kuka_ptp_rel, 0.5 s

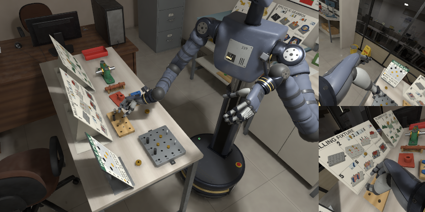R joints 15 25 -25 98 -29 -79 138, 612 -339 124, 81 -3 -58, -4 -100 0, 16, tips 15 25 124, 15 69 126, 6 43 74, -10 41 66, -22 39 59. L joints 43 42 -18 137 40 -90 102, 517 165 436, 46 -69 -56, -84 -55 -1, 96, tips 15 12 123, 21 -106 124, 4 -106 125, -13 -107 122, -28 -104 102. Torso joints 821. Camera 1145 386 995, -56 -48 -68, -68 74 3

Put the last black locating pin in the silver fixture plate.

R: PTP_REL {A1 2.94, A2 -2.61, A3 2.89, A4 -15.43, A5 -4.95, A6 0.61, A7 10.00}
R: GRIP(15.9)
L: PTP_REL {A1 0.05, A2 0.06, A3 0.11, A4 0.07, A5 0.14, A6 -0.07, A7 0.02}
